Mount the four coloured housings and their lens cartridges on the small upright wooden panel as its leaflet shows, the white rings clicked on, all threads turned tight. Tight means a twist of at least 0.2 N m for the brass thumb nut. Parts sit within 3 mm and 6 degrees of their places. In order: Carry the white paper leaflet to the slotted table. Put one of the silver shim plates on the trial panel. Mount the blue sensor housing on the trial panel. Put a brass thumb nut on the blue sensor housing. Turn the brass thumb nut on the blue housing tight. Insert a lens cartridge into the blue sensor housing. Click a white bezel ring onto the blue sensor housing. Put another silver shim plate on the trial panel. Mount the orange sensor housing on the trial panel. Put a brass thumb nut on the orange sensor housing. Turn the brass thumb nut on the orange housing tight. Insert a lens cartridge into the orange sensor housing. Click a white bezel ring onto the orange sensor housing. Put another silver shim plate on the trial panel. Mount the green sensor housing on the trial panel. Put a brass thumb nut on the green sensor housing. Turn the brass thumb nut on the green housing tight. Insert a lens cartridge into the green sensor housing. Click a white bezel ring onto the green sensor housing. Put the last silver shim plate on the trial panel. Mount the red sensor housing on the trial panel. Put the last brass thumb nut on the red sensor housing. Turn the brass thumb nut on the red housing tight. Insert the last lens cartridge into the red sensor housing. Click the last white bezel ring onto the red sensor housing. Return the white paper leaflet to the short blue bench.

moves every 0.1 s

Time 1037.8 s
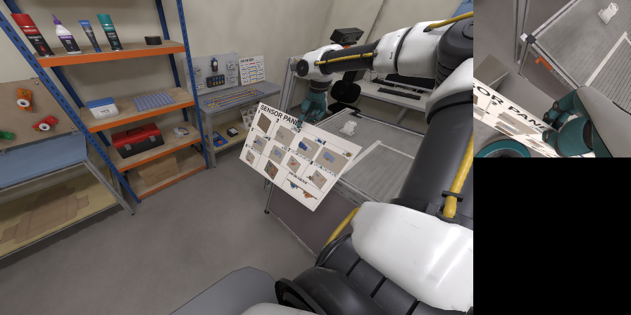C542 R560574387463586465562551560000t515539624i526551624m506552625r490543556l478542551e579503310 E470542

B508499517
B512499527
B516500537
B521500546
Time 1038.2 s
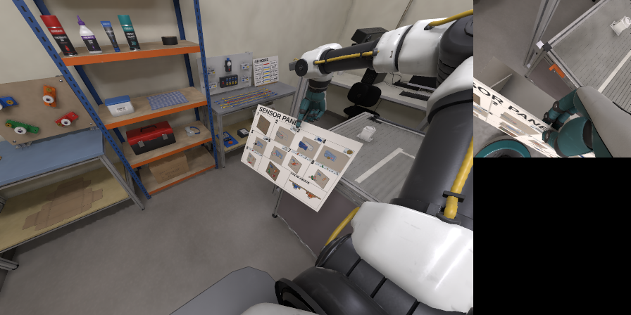C542 R558574387463586465562551560000t515539624i526551624m506552625r490543556l478542551e579502307 E470542

B524500554
Rt504536480i494486493 B527500561
B530500567
B533500572
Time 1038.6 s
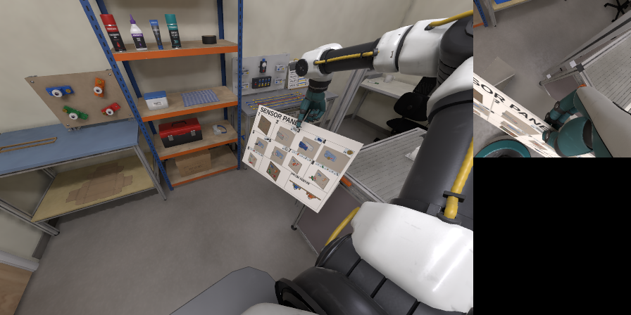C542 R559574387463586465562551560000t515540624i523552625m506551624r490543556l478542551e580502305 E470542

B535501577
B536501580
B537501582
B537501583
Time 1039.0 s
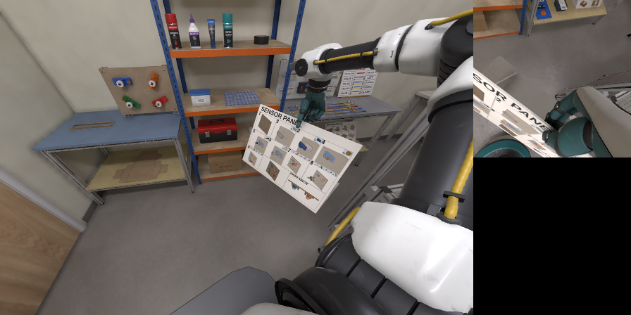C542 R559574387464586465562551560000t515540624i523552625m506551624r490543556l478542551e581502304 E470542

B537501583
B537501583
B536501579
B534501575
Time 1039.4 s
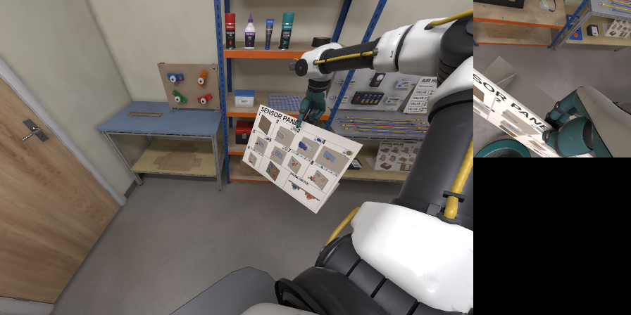C542 R559574387464586465562551560000t515540624i523552625m506551624r490543556l478542551e581502304 E470542

B532501571
B529500565
B526500559
B523500551
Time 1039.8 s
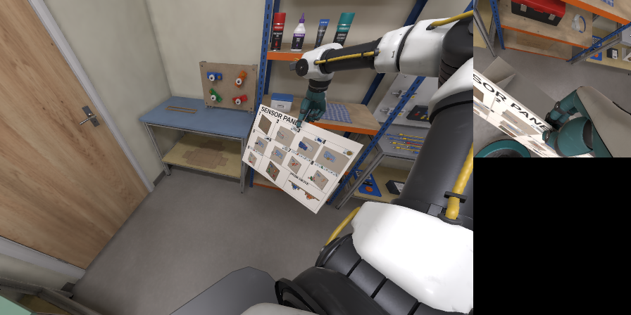C542 R559574386464586465562551560000t515540624i523552625m506551624r490543556l478542551e581502305 E470542

B519500543
B515500534
B511500525
B507500515
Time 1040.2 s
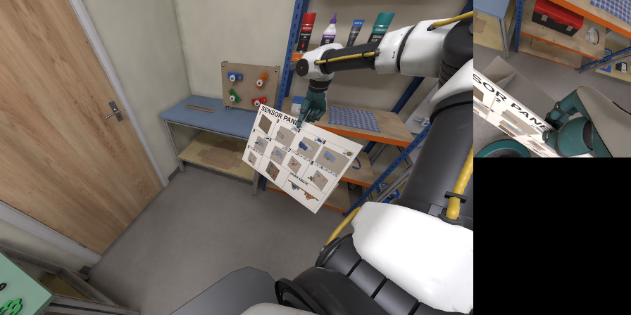C542 R559574386464586465562551560000t515540624i523552625m506551624r490543556l478542551e580502307 E470542

B503499506
B503498502
B505496502
B509494504
